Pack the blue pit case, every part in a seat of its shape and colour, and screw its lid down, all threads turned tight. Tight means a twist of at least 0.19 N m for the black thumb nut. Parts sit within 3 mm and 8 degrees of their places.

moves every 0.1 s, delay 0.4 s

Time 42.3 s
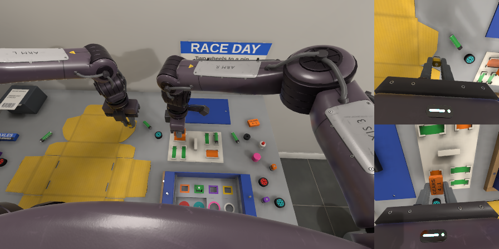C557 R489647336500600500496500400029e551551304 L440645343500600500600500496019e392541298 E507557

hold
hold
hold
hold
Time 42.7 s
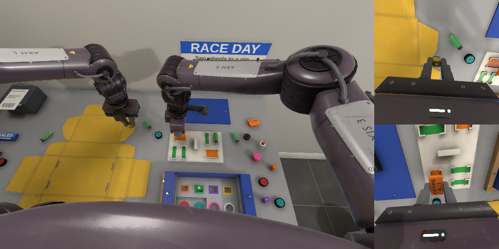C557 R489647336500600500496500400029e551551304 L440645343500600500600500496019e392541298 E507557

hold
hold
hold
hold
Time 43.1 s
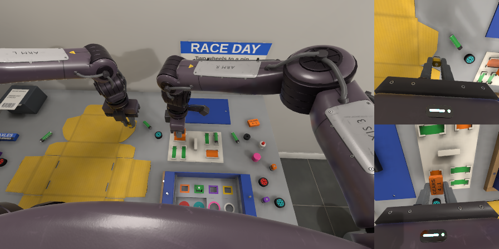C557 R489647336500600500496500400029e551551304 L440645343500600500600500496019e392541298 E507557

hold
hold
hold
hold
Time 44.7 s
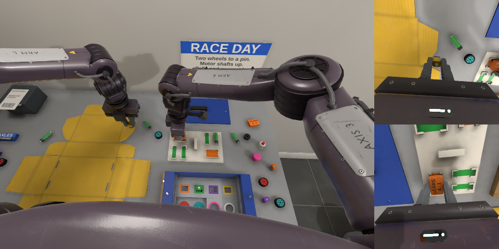C557 R489656336500600500496500400029e549556304 L440645343500600500600500496019e392541298 E507557

hold
hold
hold
hold
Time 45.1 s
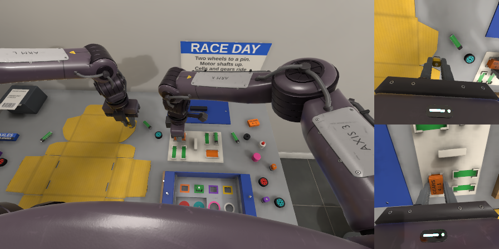C557 R489657336500600500496500400030e549557304 L440645343500600500600500496019e392541299 E507557

hold
hold
hold
hold
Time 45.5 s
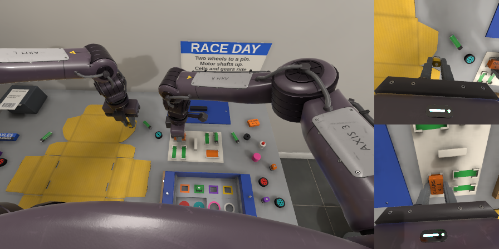C557 R489657336500600500496500400029e549557304 L440645343500600500600500496019e392541299 E507557

hold
hold
hold
hold
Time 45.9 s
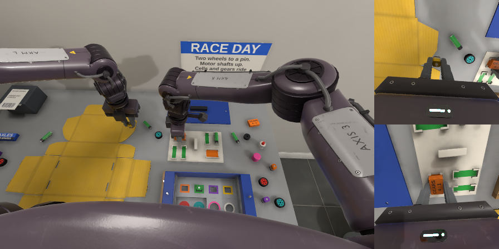C557 R489657336500600500496500400029e549557304 L440645343500600500600500496019e392541299 E507557

hold
hold
hold
hold
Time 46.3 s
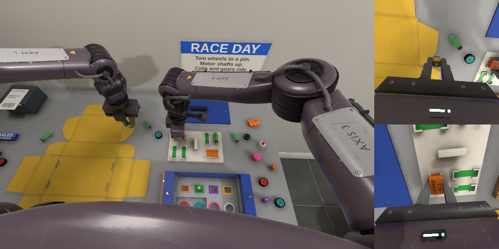C557 R489657336500600500496500400029e549557304 L440645343500600500600500496019e392541299 E507557

R502498499
R502496499
R500496499
R498498498
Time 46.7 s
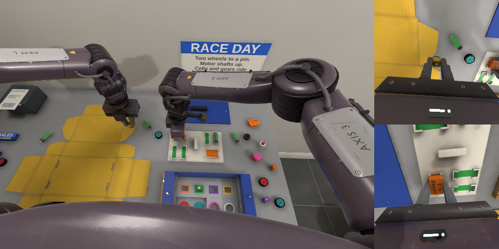C557 R489657336500600500496500400029e549557304 L440645343500600500600500496019e392541299 E507557

hold
hold
R501501499
R501503499
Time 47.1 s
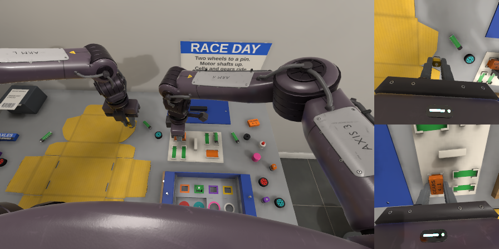C557 R489656336500600500496500400029e549557304 L440645343500600500600500496019e392541298 E507557

R501503499
R501502499
R501502499
R502503499
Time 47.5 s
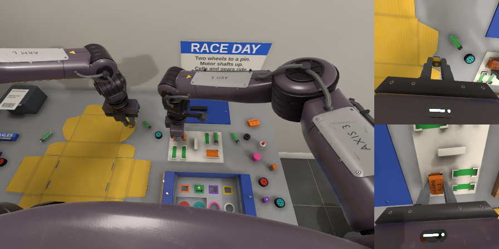C557 R489657336500600500496500400029e548557304 L440645343500600500600500496019e392541298 E507557

hold
hold
R501500499
R501498499
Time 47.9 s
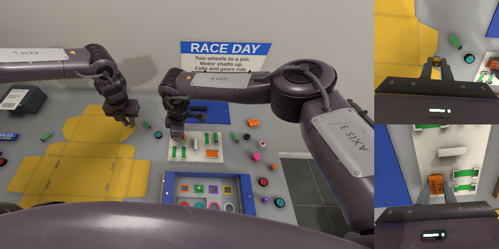C557 R489657336500600500496500400029e548558304 L440644343500600500600500496019e392541299 E507557

hold
hold
hold
hold
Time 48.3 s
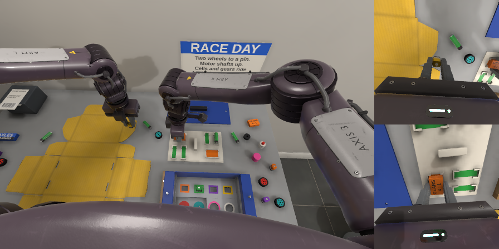C557 R489657337500600500496500400029e548558304 L440645343500600500600500496019e392541299 E507557

hold
hold
hold
hold
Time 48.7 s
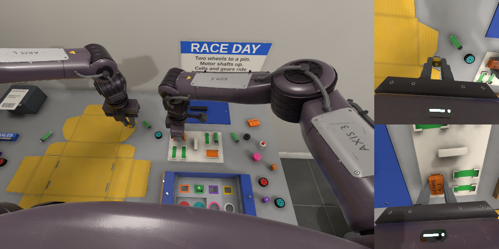C557 R489657336500600500496500400029e548557304 L440645343500600500600500496019e392541298 E507557

hold
hold
hold
hold
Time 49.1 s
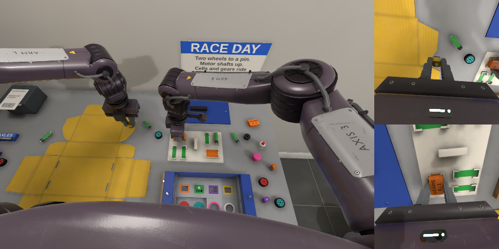C557 R489657336500600500496500400029e548557304 L440645343500600500600500496019e392541298 E507557

hold
hold
hold
hold
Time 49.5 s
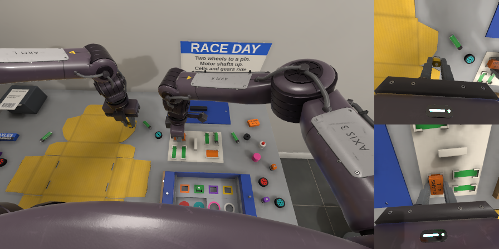C557 R489657336500600500496500400029e548557304 L440645343500600500600500496019e392541298 E507557

hold
hold
hold
hold
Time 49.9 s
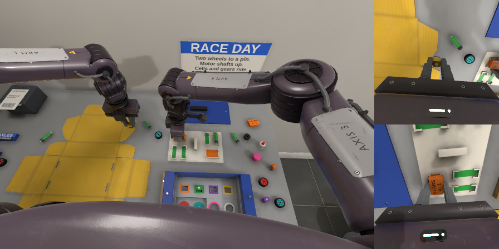C557 R489657336500600500496500400029e548557304 L440645343500600500600500496019e392541298 E507557

hold
hold
hold
hold
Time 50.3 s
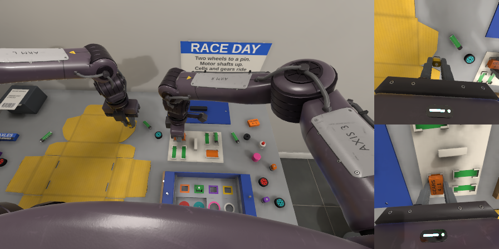C557 R489657336500600500496500400029e548557304 L440645343500600500600500496019e392541298 E507557

hold
hold
hold
hold
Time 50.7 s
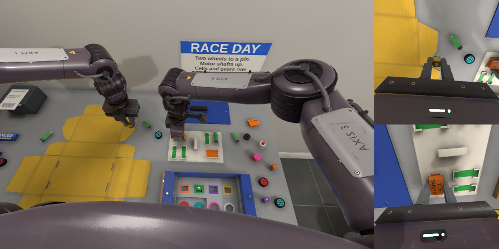C557 R489657336500600500496500400029e548557304 L440645343500600500600500496019e392541298 E507557

hold
hold
hold
hold
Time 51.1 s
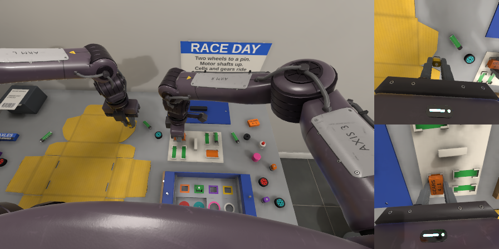C557 R489657336500600500496500400029e548557304 L440645343500600500600500496019e392541298 E507557

hold
hold
R501499498500500500510
R501499498500500500509
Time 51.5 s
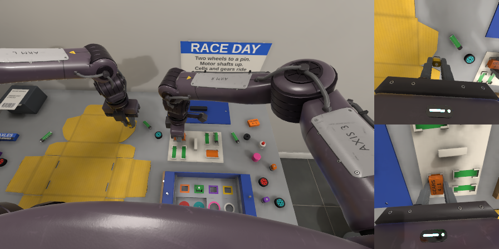C557 R489657336500600500496500400029e548557304 L440645343500600500600500496019e392541298 E507557

hold
hold
R501498499 L502499498
R501494499 L507497494
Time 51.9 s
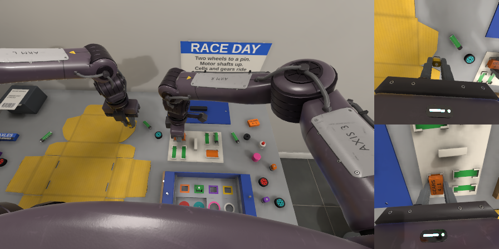C557 R489657336500600500496500400029e548557304 L440645343500600500600500496019e392541298 E507557

R503489500 L515495489
R511484501501499500500 L527492482
R521481503500498500507 L537490476
R532484505500497500500e524487501 L543489472
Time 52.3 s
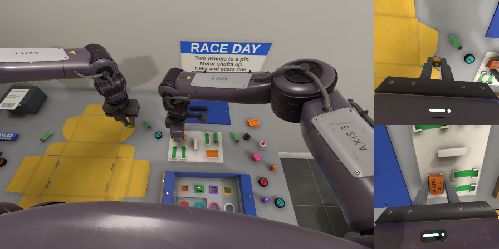C557 R489656336500600500496500400038e549557304 L441644342500600500600500496019e392541299 E507557

R539489507500496500500e528487499 L545489471
R541493508500496500500e529491498 L545490470
R541496508500497500500e529493495 L545491470e530496518
R542497508500497500500 L544491470
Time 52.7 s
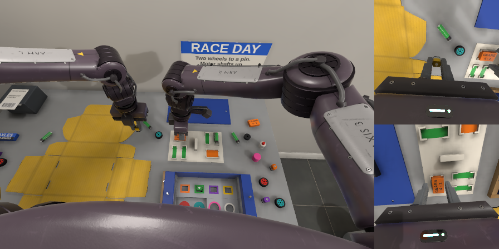C557 R498649338500600500499500400042e557552304 L456641333500600500600500496019e397540302 E507557

R542498508500496500500 L545491470
R542499508500496500500 L545493469
R542498508500497500500 L546493470e548490513
R542499508500497500500 L545494470e550487510
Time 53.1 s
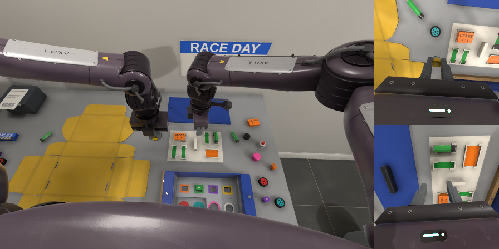C557 R515647342500600500504500400045e570547303 L475636320500600500600500496019e409537310 E507557

R542500507500497500500 L545495470e548495508
R541500508500496500500 L545497470e549503505
R541501508500496500500 L544500470e551506501
R541501508500497499500 L544502470e551503497
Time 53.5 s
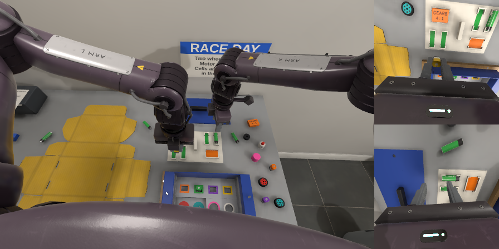C557 R533647346500600500510500400045e582546299 L495634307500600500600500496019e429535316 E507557

R540501508500497499500 L544506470e552497492
R538502508500497500500 L542513472e550502489
R534501506501497500500 L535518476
R525501504 L523521483
